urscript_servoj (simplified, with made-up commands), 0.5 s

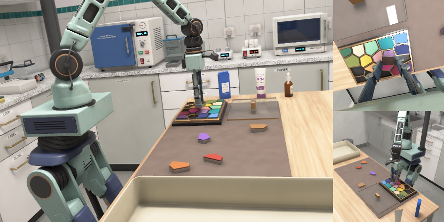R joints -32 31 5 106 -4 43 39, 419 283 92, 1 0 -100, 2 -100 0, 45. Torso joints 417. Base. Camera 683 -1064 447, -28 92 -27, 96 25 -12
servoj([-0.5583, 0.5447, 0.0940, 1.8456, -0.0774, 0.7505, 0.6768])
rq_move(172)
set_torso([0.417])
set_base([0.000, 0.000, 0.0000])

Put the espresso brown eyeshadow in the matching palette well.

servoj([-0.7578, 0.6381, 0.1573, 1.7011, -0.1208, 0.8029, 0.7458])
rq_move(177)
